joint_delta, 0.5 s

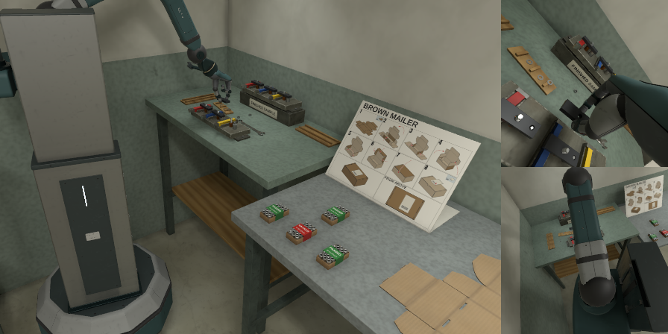R joints 83 54 101 -15 -9, 144 -594 958, -9 -5 -99, 24 -97 3, 7, tips 16 32 124, 16 63 125, 6 45 63. Torso joints 820. Base. Camera -1371 -83 1536, 80 -34 -50, -37 -93 4

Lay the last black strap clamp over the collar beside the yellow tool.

R498500500500501493t501514496i502487496m500500500 B378500501
